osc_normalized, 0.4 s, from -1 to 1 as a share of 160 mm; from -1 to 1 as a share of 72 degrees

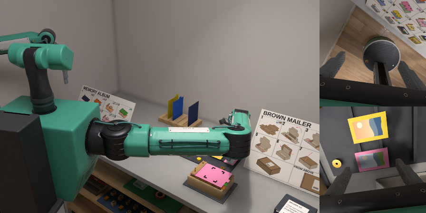R 510 -673 58, 3 5 -100, 91 -42 1, 92. L 454 211 394, 0 0 -100, 0 -100 0, 110. Base. Camera -703 -574 893, 87 20 -44, 22 -98 0

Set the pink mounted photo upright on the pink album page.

[-0.003, 0.004, -0.033, -0.002, 0.003, 0.001, -0.60, 0.000, 0.000, 0.000, 0.000, 0.000, 0.000, -1.00, 0.000, 0.000, 0.000]
